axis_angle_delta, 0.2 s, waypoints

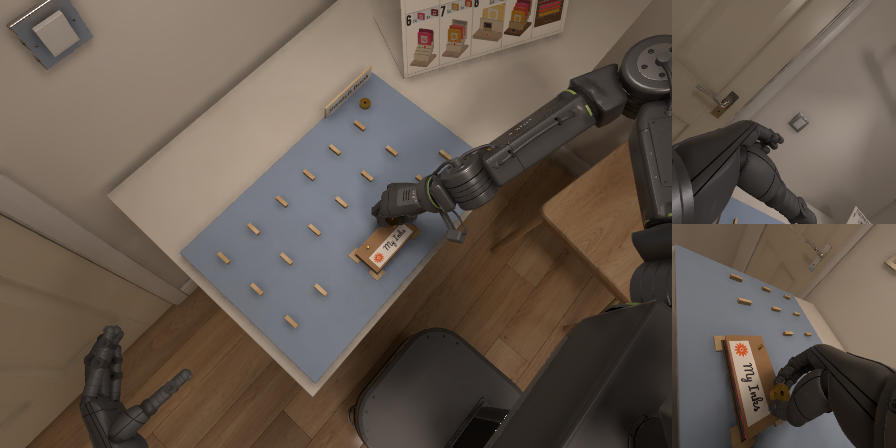R 441 -131 48, -2 -1 -100, 81 59 -2, 16, tips 12 25 104, 20 52 105, 5 55 105, -9 36 47, -18 35 43. L 506 290 340, 25 -97 1, -97 -25 1, 81, tips 13 10 103, 18 -89 104, 3 -89 105, -11 -90 102, -24 -88 86. Camera 342 179 868, 20 -26 -94, -74 -67 3

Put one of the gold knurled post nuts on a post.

right position: 0.2 -0.1 0.0; rotation: 0.01 -0.03 -1.00 30.5; gripper: 0.2; thumb: 0.3 1.7 -0.6; index: -0.1 -0.7 -0.2; middle: 0.0 -1.0 -0.4; ring: 0.0 0.0 0.0; little: 0.0 0.0 0.0
left position: 0.0 0.0 0.0; rotation: 0.30 -0.95 0.06 0.1
